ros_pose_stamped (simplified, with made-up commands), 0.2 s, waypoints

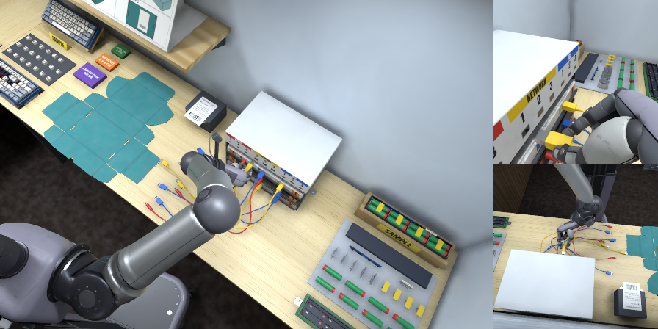R 527 -310 193, 67 -19 -71, -30 -95 -3, 4, tips 12 26 105, 14 46 106, 5 38 53, -8 36 47. Base. Camera 81 -424 1130, 44 12 -89, 36 -93 5
pose: {position: {x: 0.5271, y: -0.3097, z: 0.1933}, orientation: {x: 0.914, y: -0.145, z: 0.376, w: 0.044}}
gripper: {position: 0.0039}
thumb: {thumb_x: 0.0119, thumb_y: 0.0257, thumb_z: 0.1046}
index: {index_x: 0.0137, index_y: 0.0463, index_z: 0.1060}
middle: {middle_x: 0.0054, middle_y: 0.0380, middle_z: 0.0525}
ring: {ring_x: -0.0082, ring_y: 0.0359, ring_z: 0.0470}
base: {forward: 0.0000, left: 0.0000, turn_left: 0.000}

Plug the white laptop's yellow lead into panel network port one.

pose: {position: {x: 0.5364, y: -0.3136, z: 0.1917}, orientation: {x: 0.912, y: -0.160, z: 0.376, w: 0.042}}
gripper: {position: 0.0000}
thumb: {thumb_x: 0.0153, thumb_y: 0.0501, thumb_z: 0.0951}
index: {index_x: 0.0178, index_y: 0.0225, index_z: 0.0942}
middle: {middle_x: 0.0055, middle_y: 0.0380, middle_z: 0.0524}
ring: {ring_x: -0.0082, ring_y: 0.0360, ring_z: 0.0469}
